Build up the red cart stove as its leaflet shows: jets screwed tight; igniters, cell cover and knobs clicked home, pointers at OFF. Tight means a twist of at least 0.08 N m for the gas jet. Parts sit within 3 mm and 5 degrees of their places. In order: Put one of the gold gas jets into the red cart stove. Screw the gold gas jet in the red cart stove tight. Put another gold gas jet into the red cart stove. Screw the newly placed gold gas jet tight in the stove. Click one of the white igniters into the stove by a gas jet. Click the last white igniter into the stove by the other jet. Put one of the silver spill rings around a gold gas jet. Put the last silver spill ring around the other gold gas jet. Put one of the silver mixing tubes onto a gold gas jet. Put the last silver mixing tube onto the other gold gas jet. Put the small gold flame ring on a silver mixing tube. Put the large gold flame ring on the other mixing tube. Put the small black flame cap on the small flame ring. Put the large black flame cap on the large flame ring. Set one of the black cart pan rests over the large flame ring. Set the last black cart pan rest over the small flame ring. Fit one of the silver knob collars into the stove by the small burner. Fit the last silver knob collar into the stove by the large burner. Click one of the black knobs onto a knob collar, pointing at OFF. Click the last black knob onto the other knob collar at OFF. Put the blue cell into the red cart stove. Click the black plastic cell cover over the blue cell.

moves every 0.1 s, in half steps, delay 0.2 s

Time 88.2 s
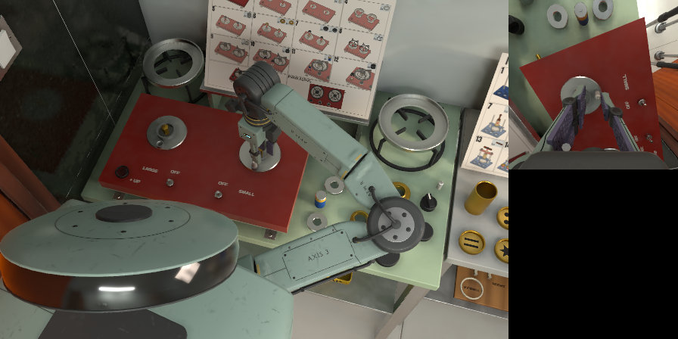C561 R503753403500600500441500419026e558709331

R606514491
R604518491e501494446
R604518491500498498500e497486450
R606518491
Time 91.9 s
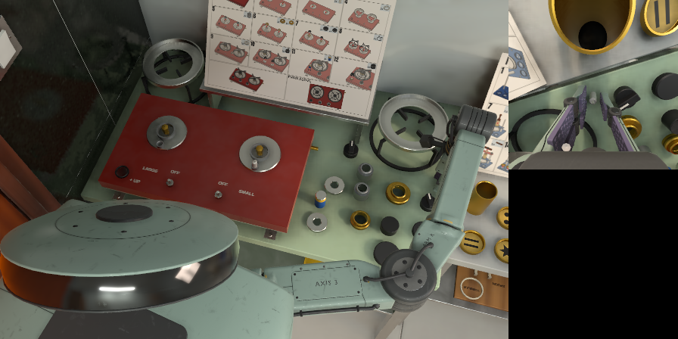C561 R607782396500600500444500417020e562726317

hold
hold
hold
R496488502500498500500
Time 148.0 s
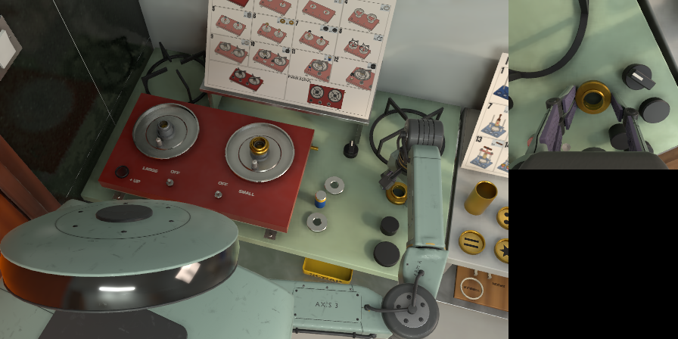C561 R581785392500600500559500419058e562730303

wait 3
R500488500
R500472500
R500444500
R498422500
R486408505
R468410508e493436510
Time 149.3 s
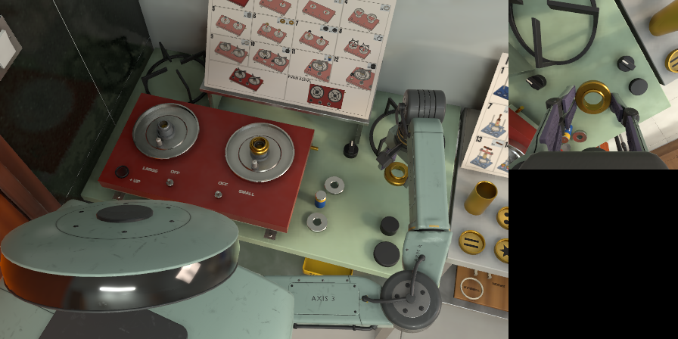C561 R574761393500600500559500419058e560715305

R398488529
R396492529
R396494529
R400496528
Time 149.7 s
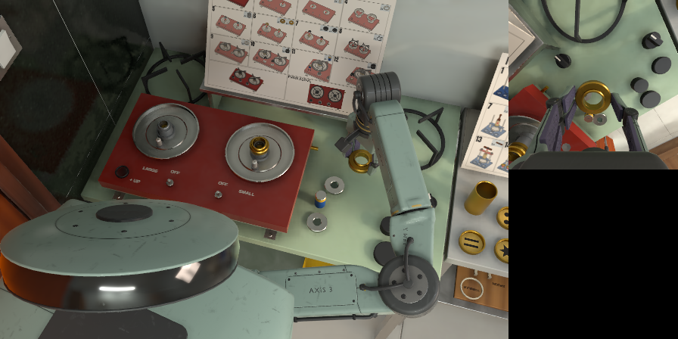C561 R552756399501600500558500419058e560709310

R396496531500502502500
R400496530
R398494529e490492567
R398494529e488496571
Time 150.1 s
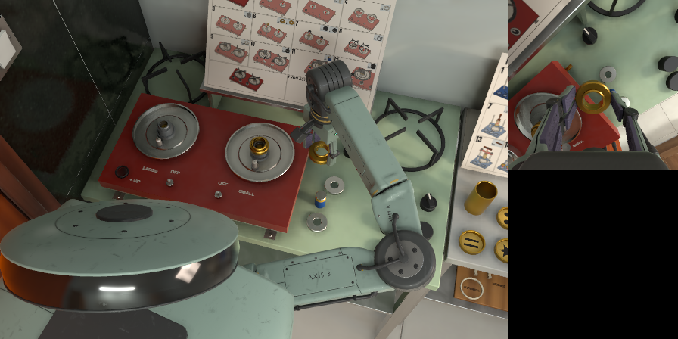C561 R530755405501600500558500418058e558706320

R398496529e482488571
R398496529
R398494529
R398494531500502502500
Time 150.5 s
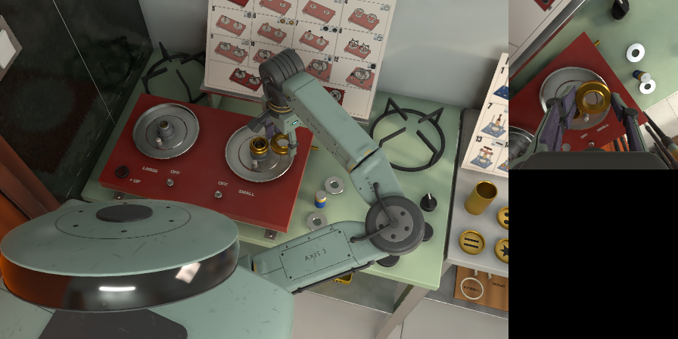C561 R507754411501600500558500418058e555703336

R402496528
R400496528e457498583
R396494529e449498585
R396494531e447510588
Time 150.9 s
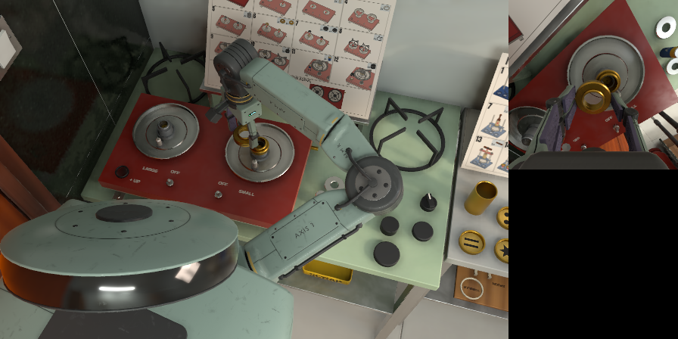C561 R485754417500600500557500418058e547699352

R398494529e443522588
R398498529
R400500528500502500500
R402500528
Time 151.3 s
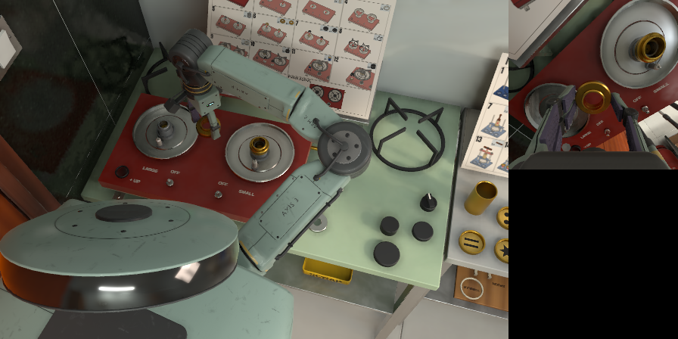C561 R463753423500600500557500418058e536701371

R413502524
R433506518
R459510513
R478512507
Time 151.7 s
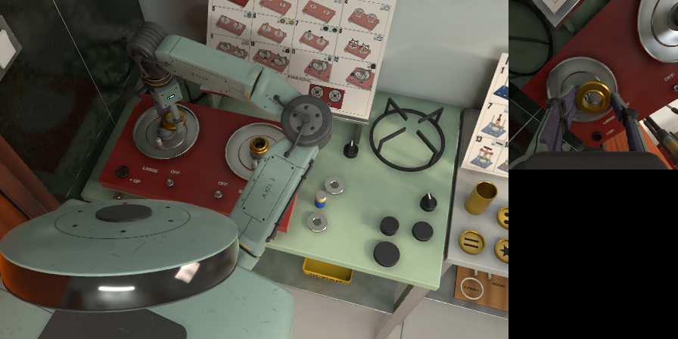C561 R442753429501600499556499417058e520700385

hold
R500502500
hold
hold
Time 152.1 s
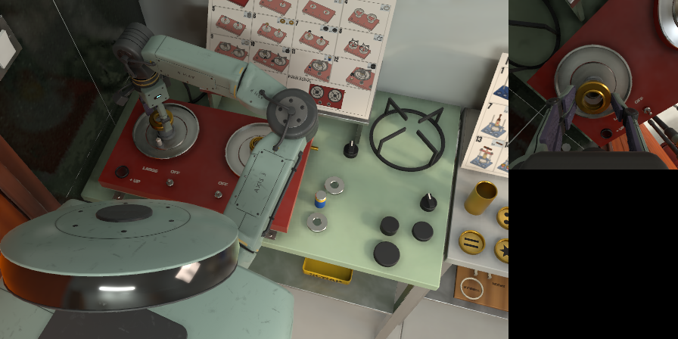C561 R436756431500600500556500417058e515701388

R500498500
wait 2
R502508500
R502518502
R502520502
R500516500
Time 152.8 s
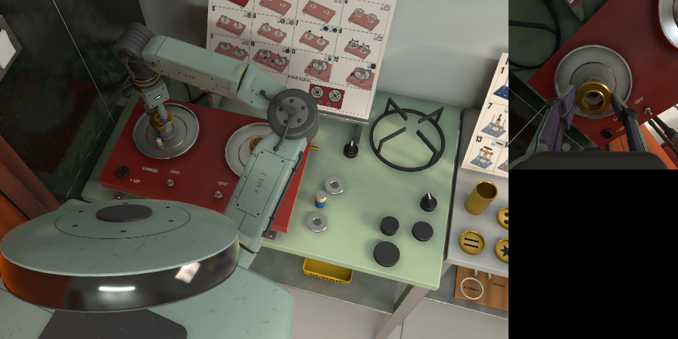C561 R436756431500600500556500417058e515701388

R500514498
R500512500
R500506500
hold
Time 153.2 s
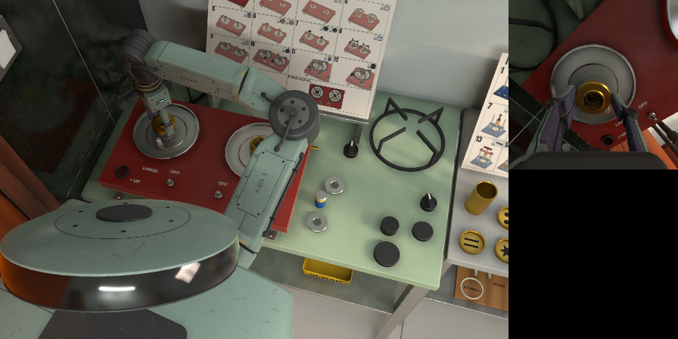C561 R436760431500600500556500417058e516703389

hold
R500500500500500500500
R500500500500500500510
R500500500500500500509
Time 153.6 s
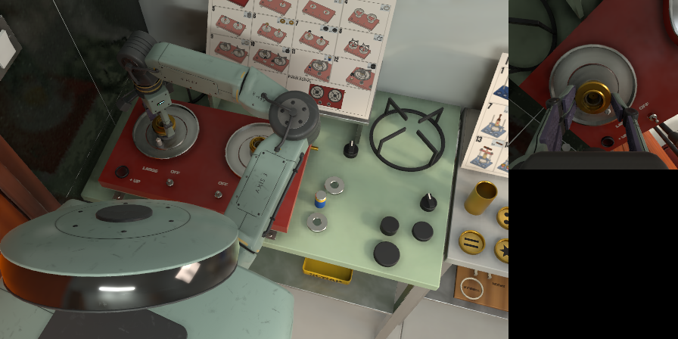C561 R436761431500600500556500417058e516704389

hold
hold
hold
hold
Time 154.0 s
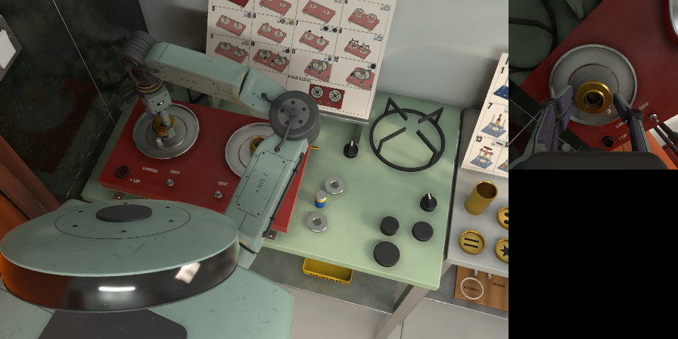C561 R436761431500600500556500417068e516704389

R500488500
R502472498500500500493
R512452495
R527438488
R555448476
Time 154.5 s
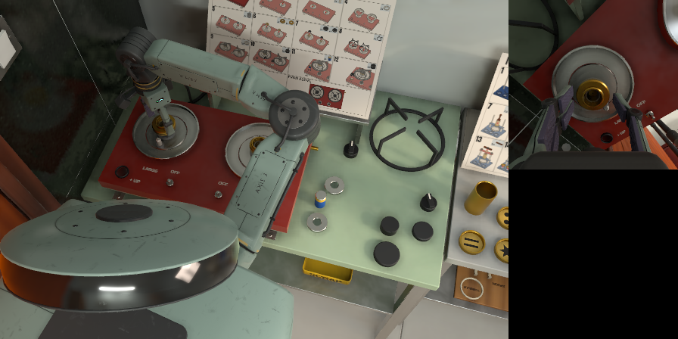C561 R436757431500600500556500417064e516702389

R580468465
R594488460
R598502458
R600510458
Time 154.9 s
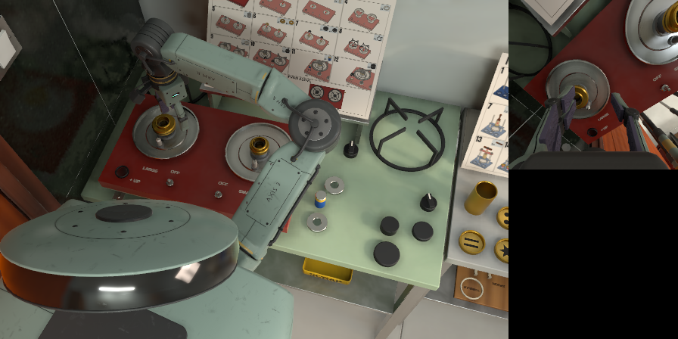C561 R450747425500600501556501417061e525698380

R600514458498498500500
R598516460
R600516460
R600516458
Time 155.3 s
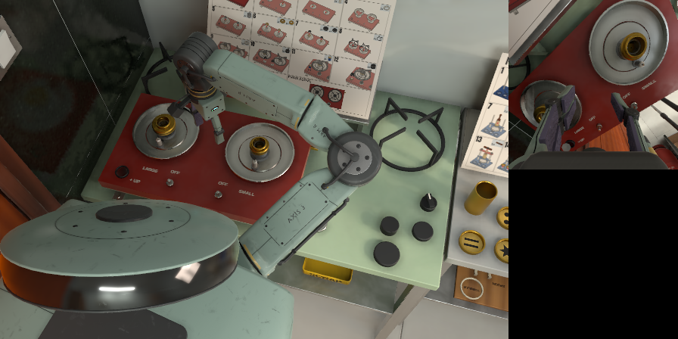C561 R474750415499600500557501418061e545703361

R596514458500500498500
R598514458
R596516458e530506402
R596516460e520490399
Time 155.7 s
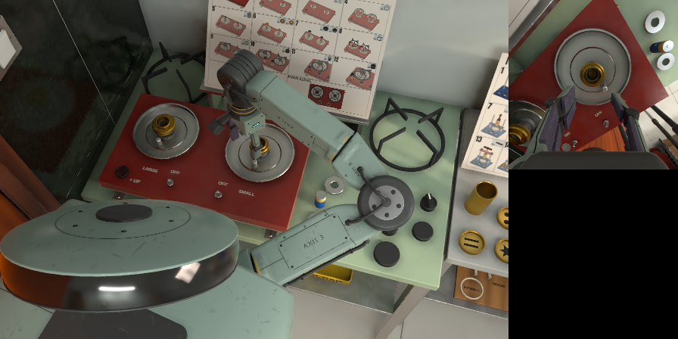C561 R495753406500600501557501418061e556710341

R598514458498498498500e516502403
R600514458e514520409
R596514460e506510411
R596514460e496492412
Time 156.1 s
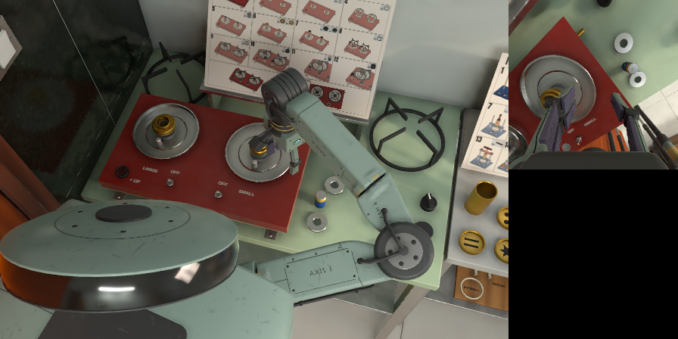C561 R514756399500600500558500418061e559710325

R596514460e495500420
R596514460e496516432
R598516458500500500500
R596516458
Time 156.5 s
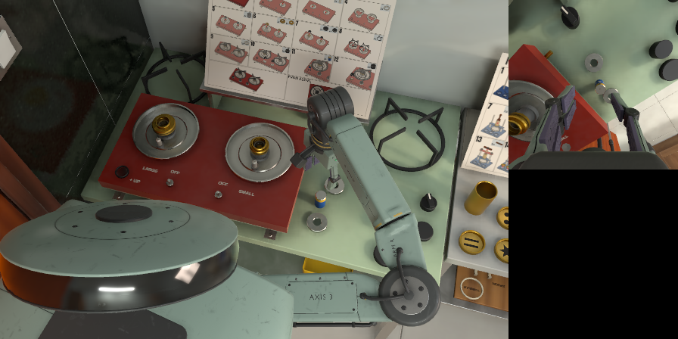C561 R535759390500600500558500418061e560711306

R596514460
R596514460500498498500
R598516458
R598518458
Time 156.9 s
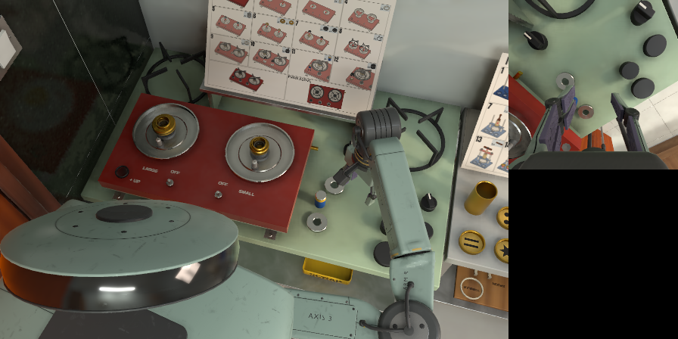C561 R556762381499600500558501419061e559717293

R594520460
R592524462
R588528464
R574534469
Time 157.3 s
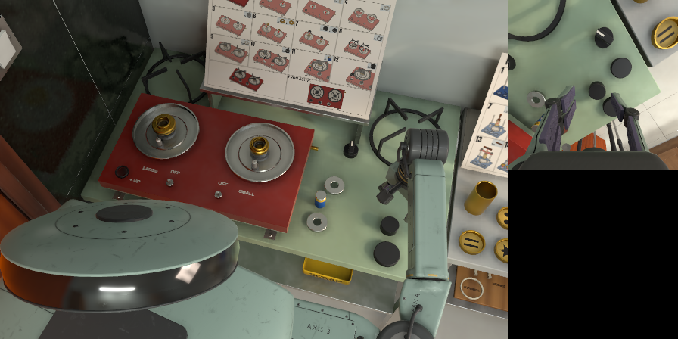C561 R577767372499600500559501419061e557721286

R555536476
R529530488
R512524497
R502514502
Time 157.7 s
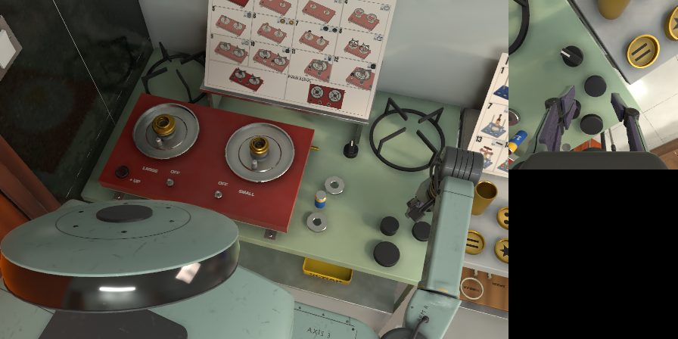C561 R591774366499600500559501419061e557725284

hold
hold
hold
hold
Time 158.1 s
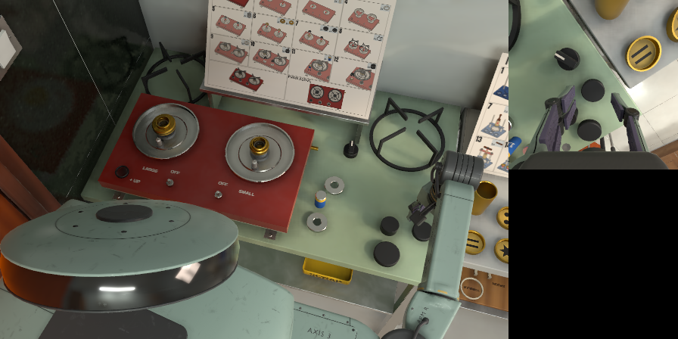C561 R592776366500600500559500419061e557727284

R500510500
R500522500
R500532500
R500532500
R500524500
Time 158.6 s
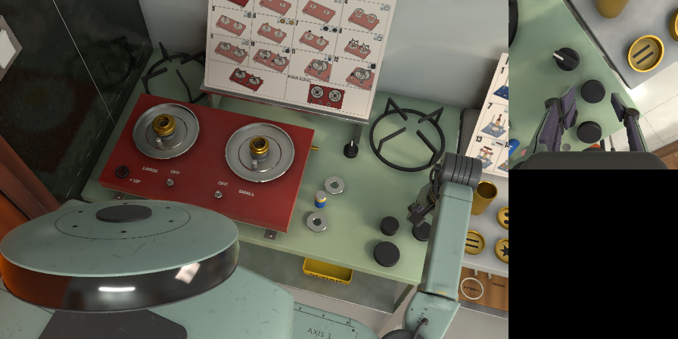C561 R592779366500600500559500419061e557728283

R500516500
R500508500
hold
hold
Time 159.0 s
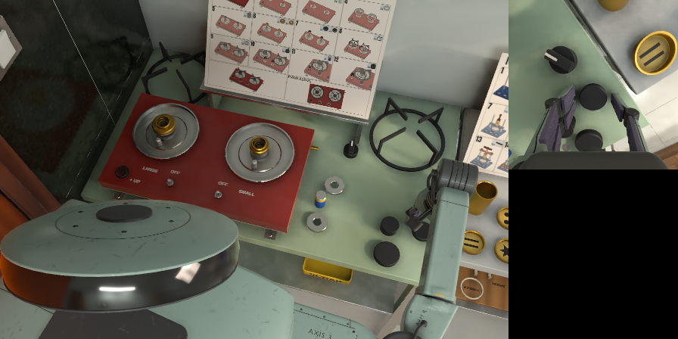C561 R592784366500600500559500419061e557731283

R498500500500498500460
R500500500500498500460
R500500500500500500460
R500500500500500500460
R500500500500500500460
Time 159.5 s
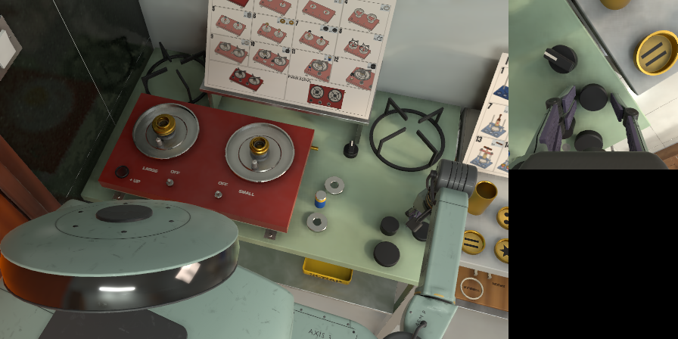C561 R592784366500600500559500419056e557731283

R500500500500500500490
R500500500500500500490
R500500500500500500490
hold
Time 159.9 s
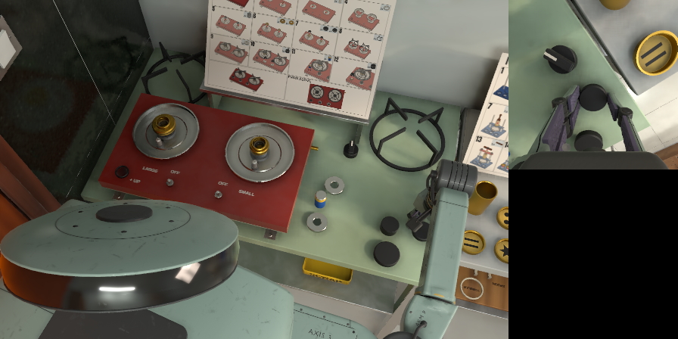C561 R592784366500600500559500419047e557731283

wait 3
R498488500
R494474502
R475456514
R453444525
R432446534498502500500
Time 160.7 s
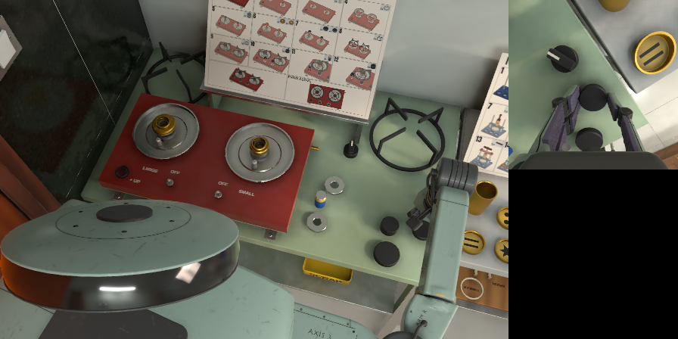C561 R592782366500600500559500419047e557729283

R418454541
R409464546
R407468548
R407472548
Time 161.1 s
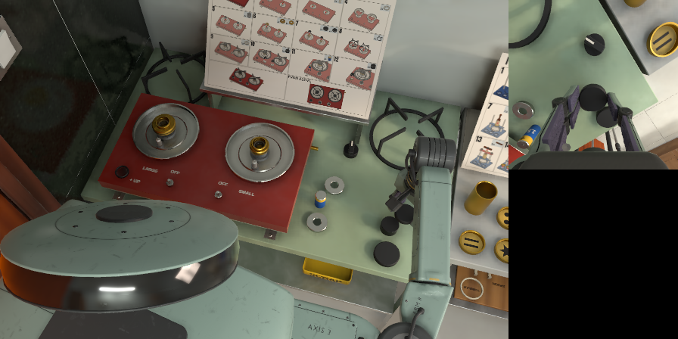C561 R578771373501600500558499419047e557723286

R409474548
R407476548500502502500
R407476548
R407476548
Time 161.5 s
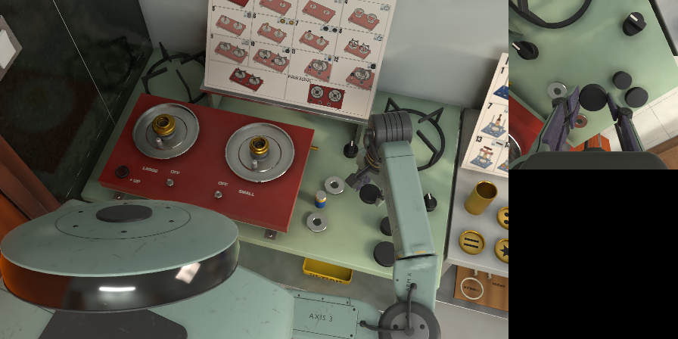C561 R557764383501600500558499419047e559718294

R407476548
R407476548
R409476548502502502500
R407476548
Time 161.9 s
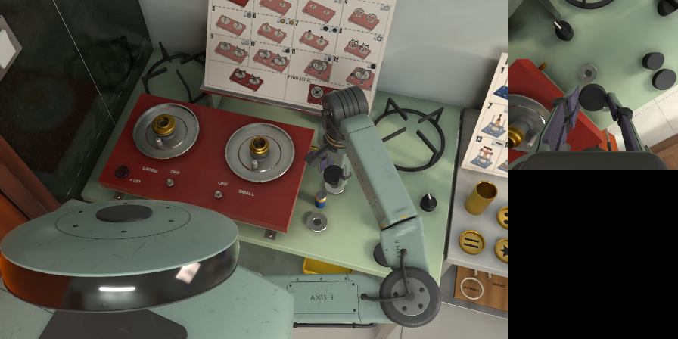C561 R537759393501600499558499418047e560712308

R409478546
R407478548500500500500
R407480548500502500500
R418488541
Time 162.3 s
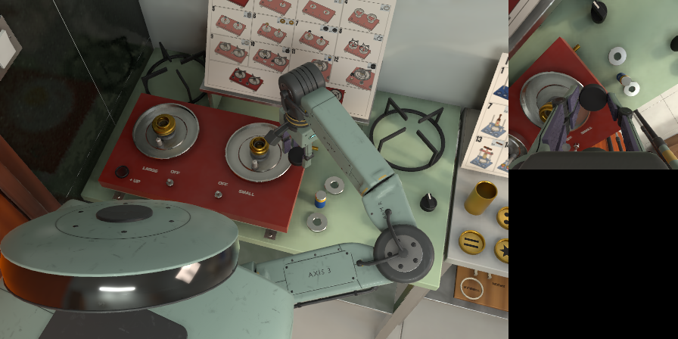C561 R517754403500600500557500418047e558706324

R438494532
R459502521
R479508511
R492508505
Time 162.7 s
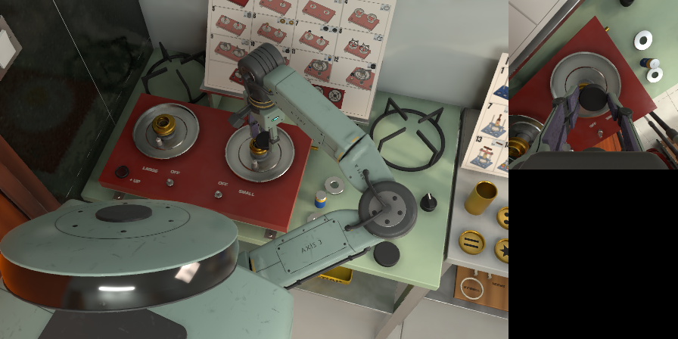C561 R499751412501600500556499417047e553701341

hold
hold
hold
hold
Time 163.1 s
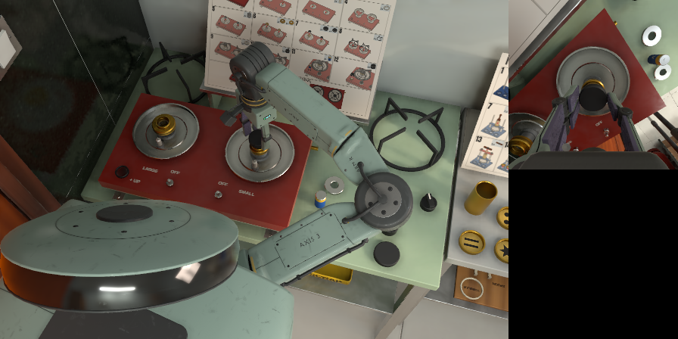C561 R496753414500600500556500417047e552701344

R502508500
R502516500
R500518500
R500516500
R500514500
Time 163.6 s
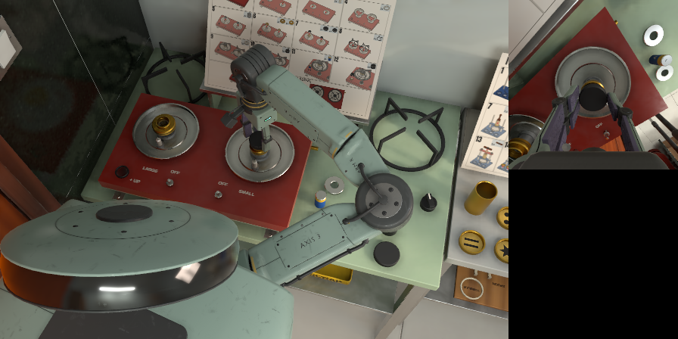C561 R496755414500600500556500417047e553702344

R500512500
hold
hold
hold
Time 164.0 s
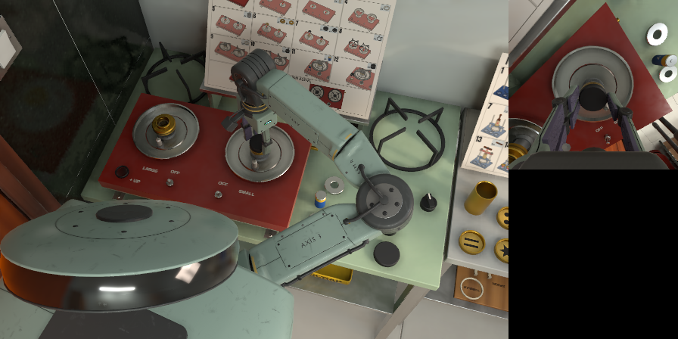C561 R496758414500600500556500417047e553703344

R500500500500500500510
hold
hold
hold
hold
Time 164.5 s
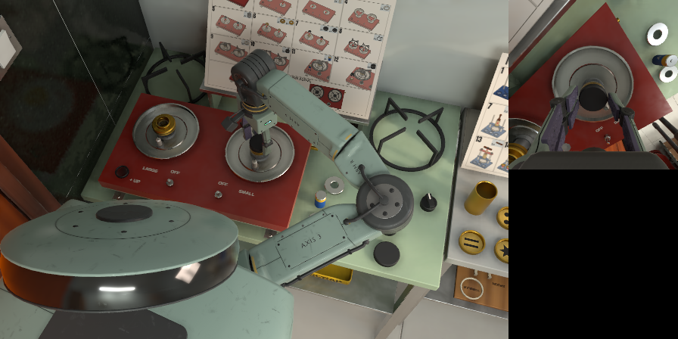C561 R496758414500600500556500417054e553704344

hold
R500488500
R504474498500500500515
R521460483
R542458463
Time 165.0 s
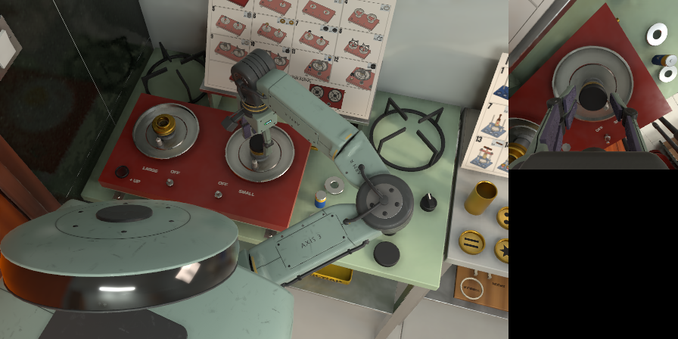C561 R496757414500600500556500417057e553703344

R563476446
R576500435
R582518431498498500500e522526398
R580524431
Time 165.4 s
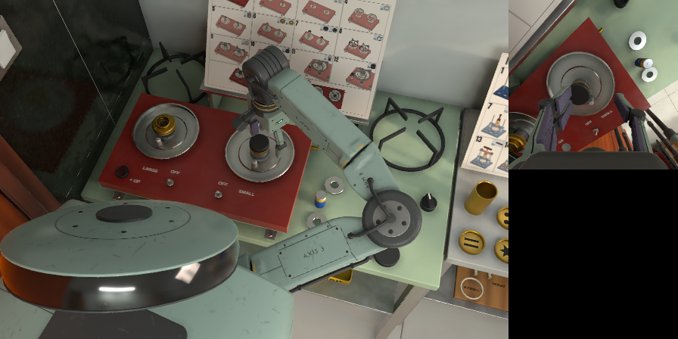C561 R505749407500600500556500417072e555702333

R578528431
R580532431500498500500e502534402
R580532433e487506397
R580532431e480502401
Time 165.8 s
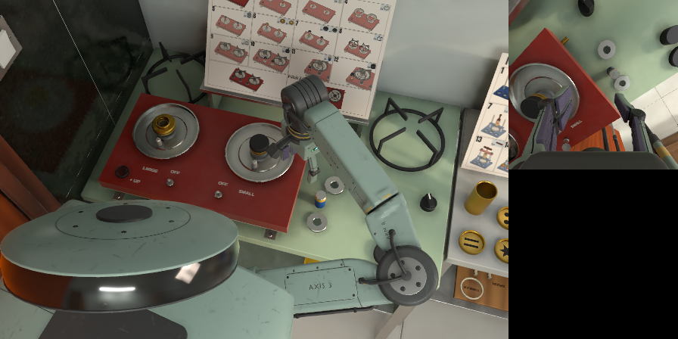C561 R524755390500600500557500418072e560711305

R580530431
R578532433
R578532433498498498500
R578532431
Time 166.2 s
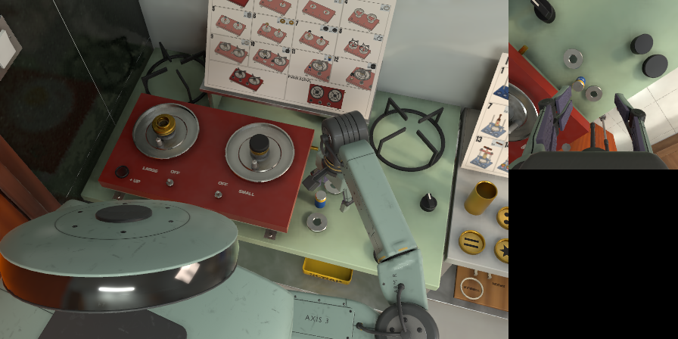C561 R542762375499600501558501418072e556716284

R576534435
R574536437500500500500
R567534444
R553530455
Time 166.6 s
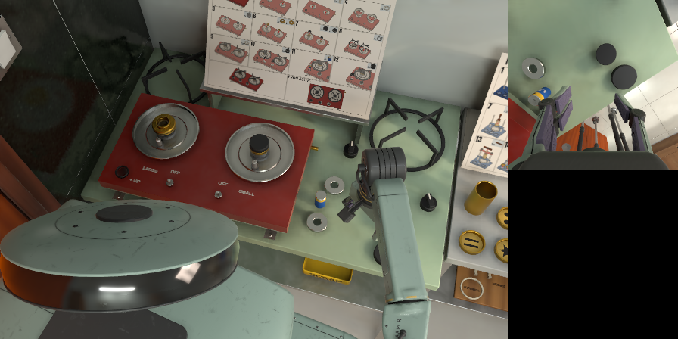C561 R559770361500600500559500419072e550723270

R532526472
R517520487
R506510496
hold
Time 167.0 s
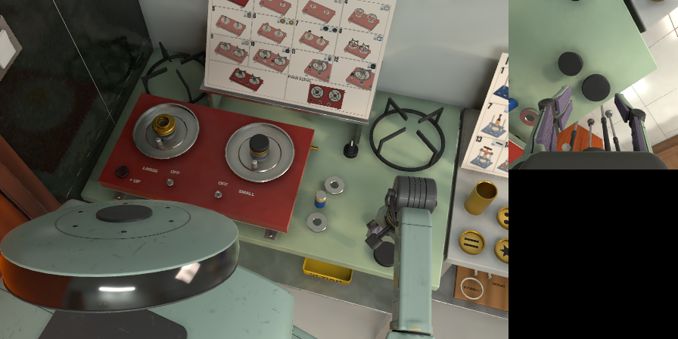C561 R568775353499600500559501419072e548727266

hold
R500500502
hold
R500500500
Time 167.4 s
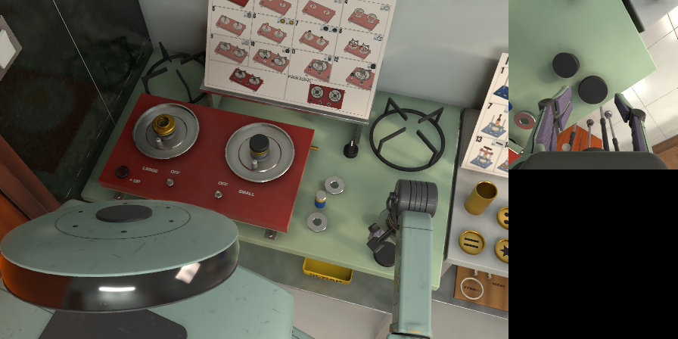C561 R569777352500600500559500419072e548727265

hold
hold
R500510500
R500522500500498500500
R500530500
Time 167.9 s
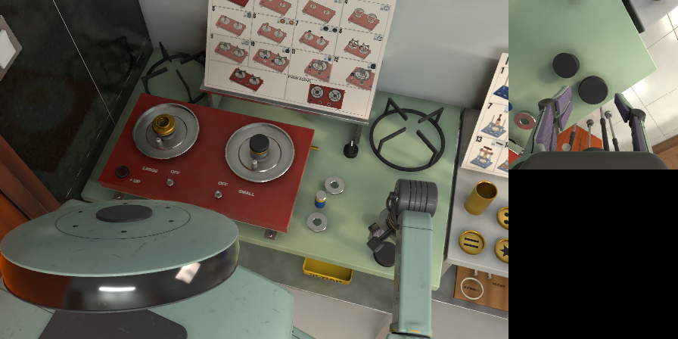C561 R569777352500600500559500419072e548727265

R500532500
R500524500
R500516498
hold
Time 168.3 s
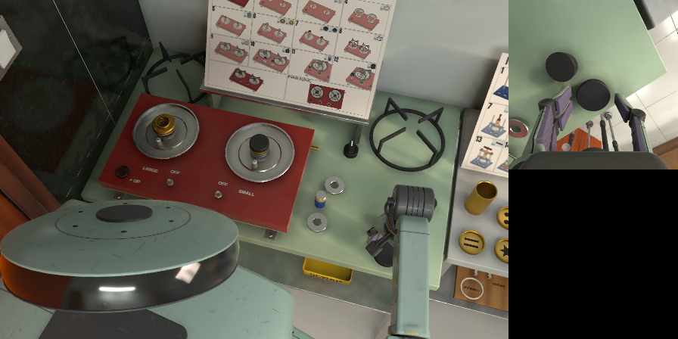C561 R569783352500600500559500419072e548730265

R500502500
R500500500500500500460
R500500500500500500460
R500500500500500500460
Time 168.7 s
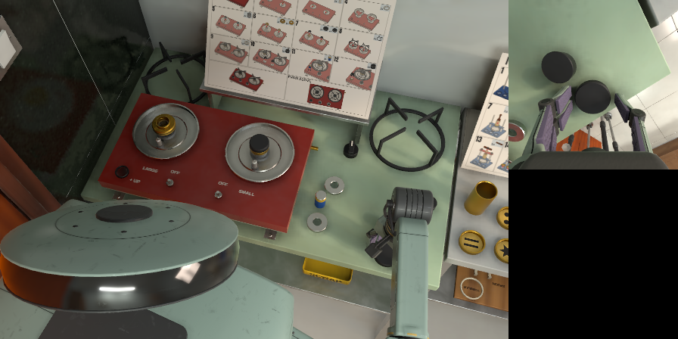C561 R569785352500600500559500419071e547731265

R500500500500500500460
R500500500500500500460
R500500500500500500490
R500500500500500500490
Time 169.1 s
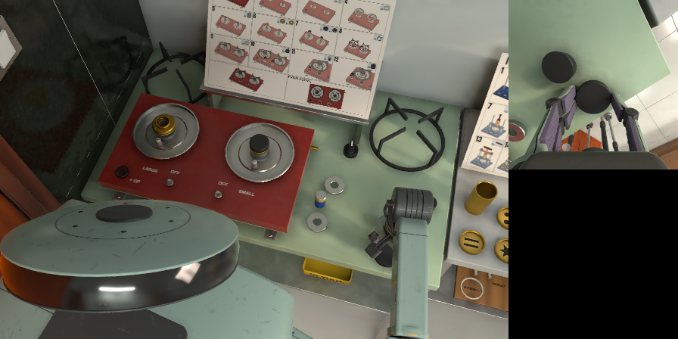C561 R569785352500600500559500419059e547731265

R500500500500500500490
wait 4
R500488500
R500472500
R500444500
R498420502
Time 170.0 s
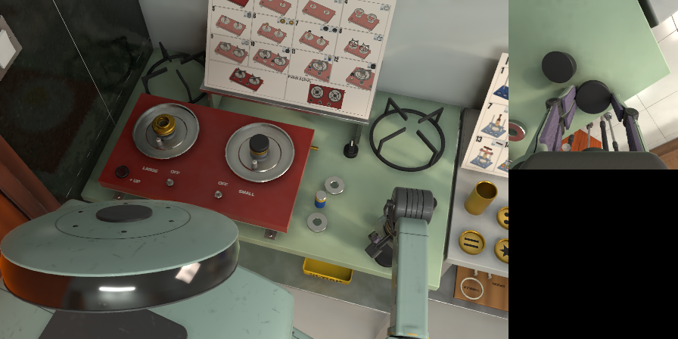C561 R569784352500600500559500419059e547731265

R483412511e499430510
R463416522e497414518
R438434538e502430526
R421458549500502500500
